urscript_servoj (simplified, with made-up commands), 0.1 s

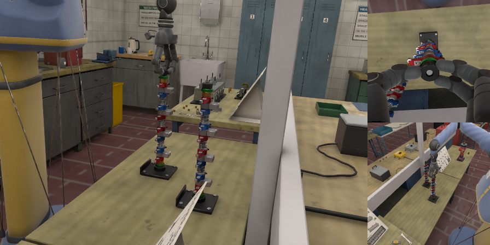R joints 104 56 -112 127 -77 0 95, 589 -309 425, 0 0 -100, 42 91 0, 21, tips 0 -23 158, 15 21 160, -15 20 160. Torso joints 908. Base. Camera 650 -1614 602, 2 96 -28, 100 -1 6
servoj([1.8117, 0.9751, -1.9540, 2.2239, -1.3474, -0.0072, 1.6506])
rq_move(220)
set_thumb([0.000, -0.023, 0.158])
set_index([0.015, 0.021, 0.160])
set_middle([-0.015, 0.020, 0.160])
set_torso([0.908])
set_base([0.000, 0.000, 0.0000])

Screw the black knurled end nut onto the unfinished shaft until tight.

servoj([1.8136, 0.9783, -1.9513, 2.2249, -1.3491, -0.0022, 2.0677])
rq_move(244)
set_thumb([0.000, -0.010, 0.151])
set_index([0.015, 0.009, 0.154])
set_middle([-0.015, 0.008, 0.154])
set_torso([0.907])
set_base([0.000, 0.000, 0.0004])
